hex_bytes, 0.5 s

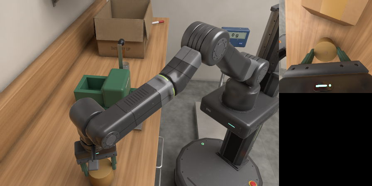R -129 602 389, 0 100 0, -97 0 -26, 74. Camera 662, -1 62 78, 100 1 0

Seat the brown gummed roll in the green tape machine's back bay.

49887956B80680173E609
